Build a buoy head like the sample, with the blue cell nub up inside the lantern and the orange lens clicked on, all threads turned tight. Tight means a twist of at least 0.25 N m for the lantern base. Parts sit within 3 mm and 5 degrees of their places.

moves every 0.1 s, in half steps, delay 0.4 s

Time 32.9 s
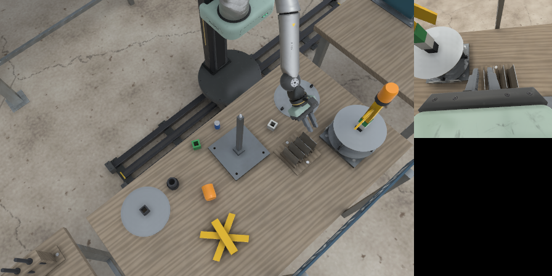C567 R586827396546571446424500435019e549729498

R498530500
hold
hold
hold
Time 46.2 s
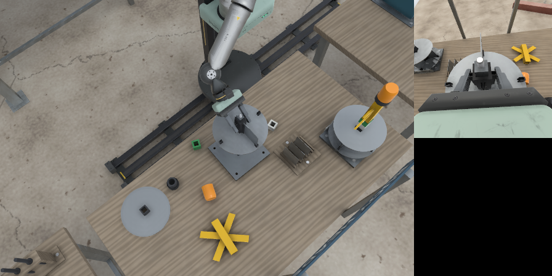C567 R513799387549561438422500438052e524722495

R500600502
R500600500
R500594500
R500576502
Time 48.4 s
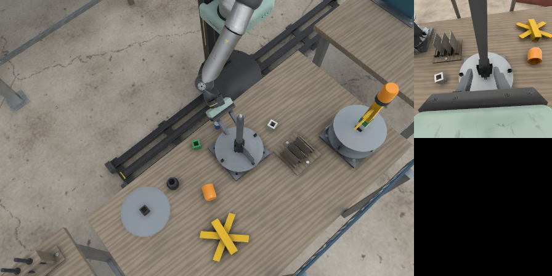C567 R505829399549561438421500439034e520732485

R507390503
R508392503
R514394502498500500500
R526398498
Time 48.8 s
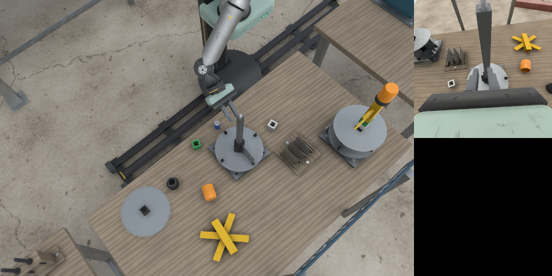C567 R506805400548561437421500439019e522718498

R553422490498500498500
R580452483497498496500
R596492478498496498500
R598524478496496499500e537512491
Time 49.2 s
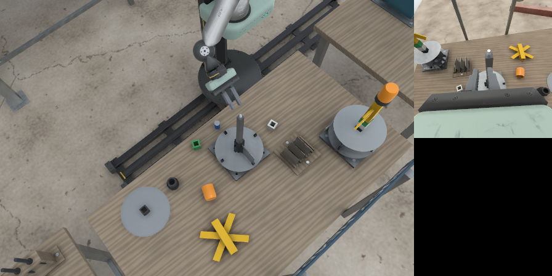C567 R508780401548560436420500440019e521709511

R594550477498496498500
R583566476498496498500
R570578478
R558590480498498498500
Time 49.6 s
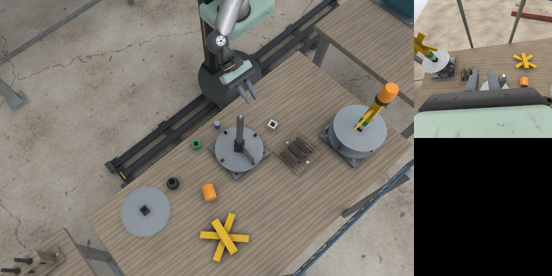C567 R524769398550559436421500439019e525707516

R548596481
R540600480500498500500
R534602483
R528602484
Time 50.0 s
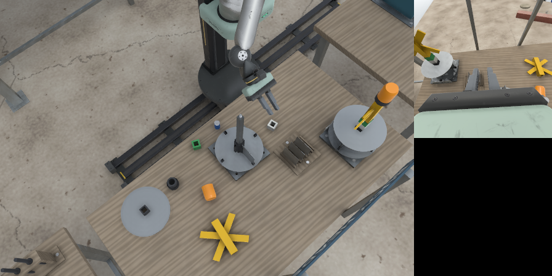C567 R543783393552557436422500437019e533712510

R526604484
R524606484498500500500
R522604485
R522600485
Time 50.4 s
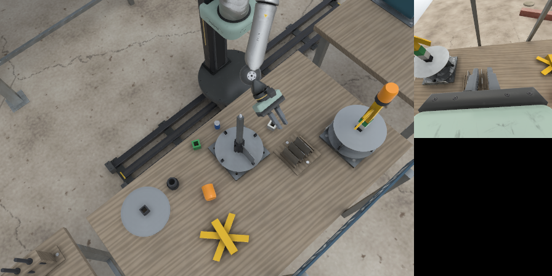C567 R552805389553557437423500436019e539723499

R520584487500498498500
R515562492
R505532495
hold
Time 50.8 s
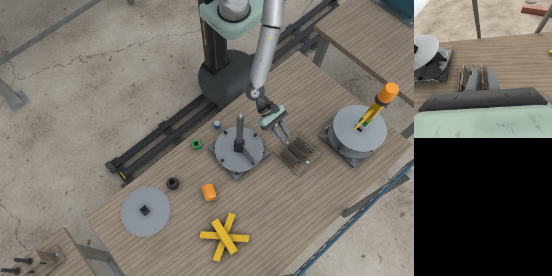C567 R558829385553556437423500436019e544737489

R500500500
hold
hold
hold
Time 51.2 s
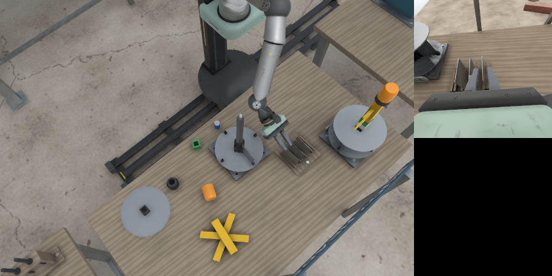C567 R561843383554556437424500435019e546747483

R507522493
R512542484
R512544484
R508532489
R507524491
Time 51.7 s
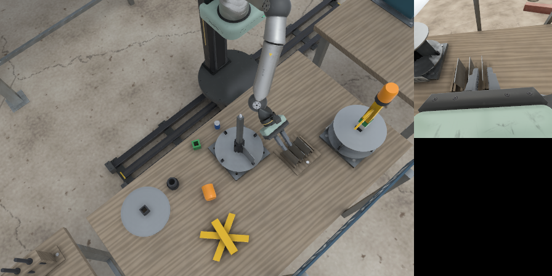C567 R561843383554555437424500435019e546747483

R505516493
hold
hold
R500500500500500500481
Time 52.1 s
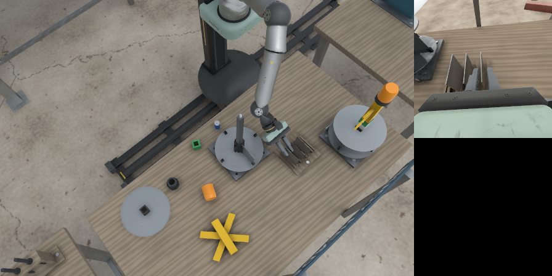C567 R564852380554556437424500435019e547755480

hold
hold
hold
hold
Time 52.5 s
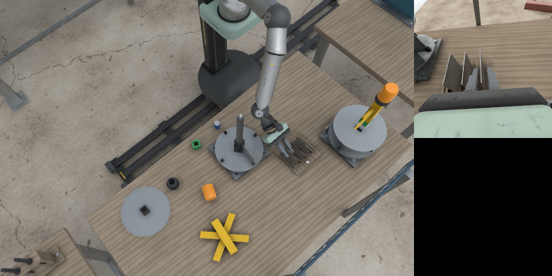C567 R564853379554556437424500435014e547757479

hold
R500454502
R500408500500504500500
R498390498500514500500
R495398497500524502500
R495400497500530500500
R493402497500536500500
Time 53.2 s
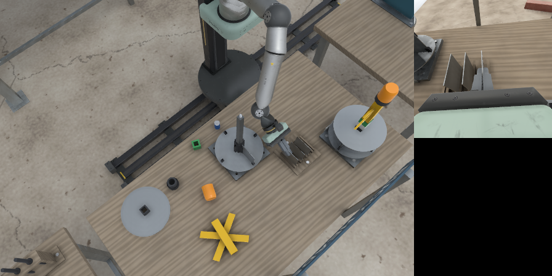C567 R564850379554556437424500435001e547754480

R493406495500538500500
R493406497500536500500
R492406497500536500500
R493408497500538500500
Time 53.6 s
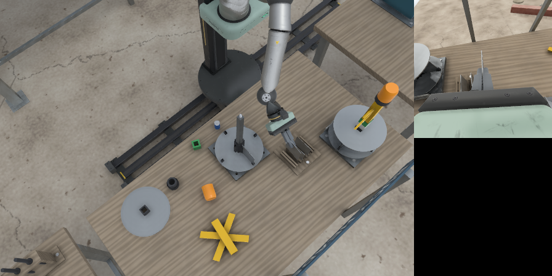C567 R563826379543556429415500448001e548738491

R490420499500538500500
R484432502498536500500
R479456507500536502500
R475480512500536502500
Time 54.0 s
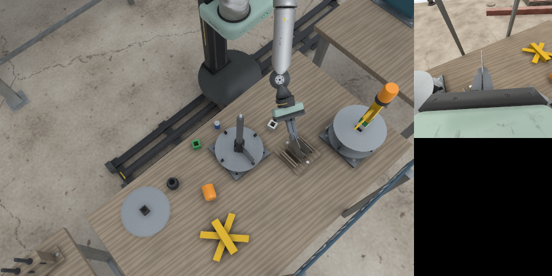C567 R562805378522556420403500474001e548725502

R468504515500538500500
R466524519500536500500
R460546520500536500500
R455560525500538500500
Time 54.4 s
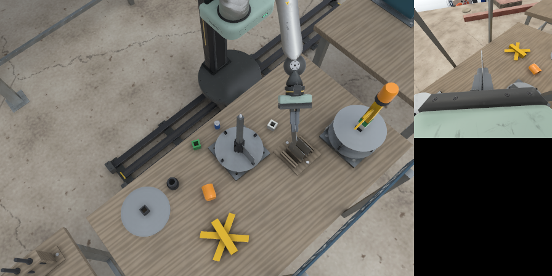C567 R559791379498556417400500502001e543718507

R454570529500536500500
R452576529500536500500
R448576532500538502500
R444570534500538502500
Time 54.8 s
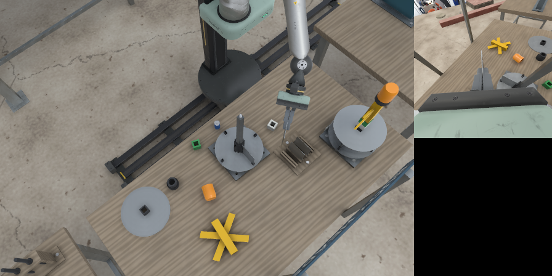C567 R550795382475556421405500530001e551722509

R439558539500536500500
R435548544500534500500
R441534539500530500500
R454520529500522500500
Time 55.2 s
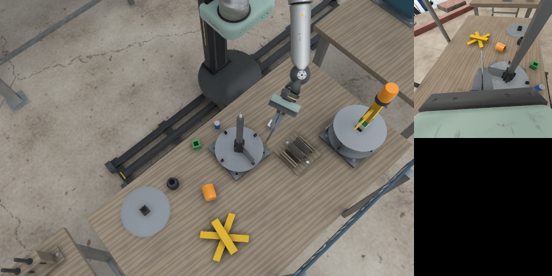C567 R540812389454556431417500556001e560730506

R474510518500512500500
hold
hold
hold
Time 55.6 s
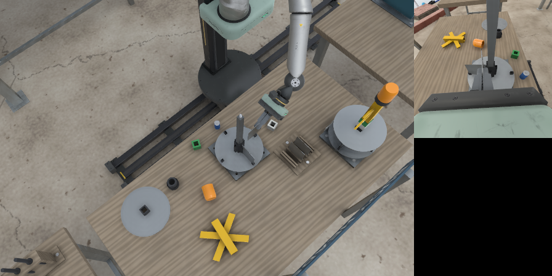C567 R526822398438556445434500575001e563736503

R502514500
R502528502
R502534500
R500536500
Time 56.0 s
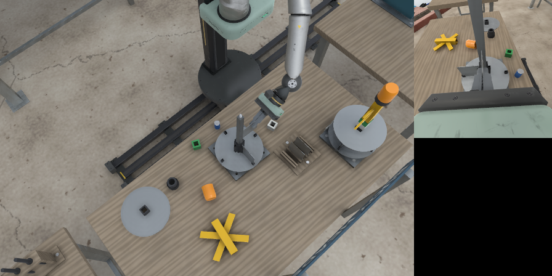C567 R523824400435556448438500579001e563736502

R500552498
R500564498
R498556500
R500540500
